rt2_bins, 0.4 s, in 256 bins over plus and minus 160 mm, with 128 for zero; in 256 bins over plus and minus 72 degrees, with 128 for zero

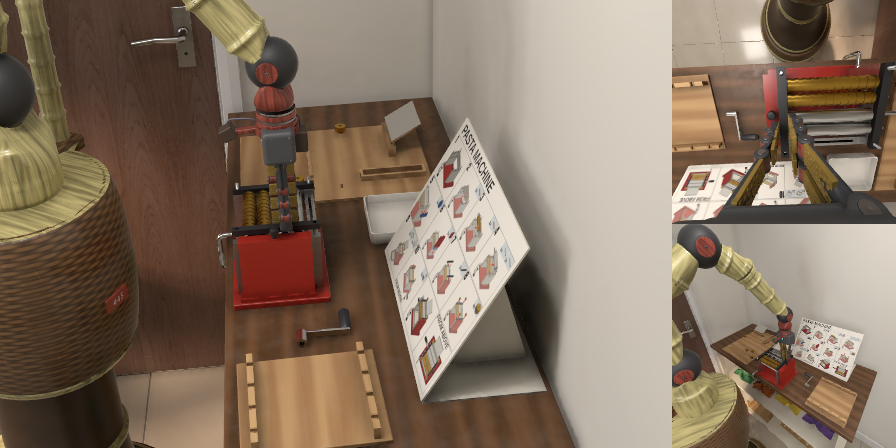R 481 133 158, 0 0 -100, -48 88 0, 13. Base. Camera 1177 -1131 1026, -37 77 -52, 91 40 -5

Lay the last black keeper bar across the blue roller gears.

0 128 128 126 128 128 128 210 128 128 128
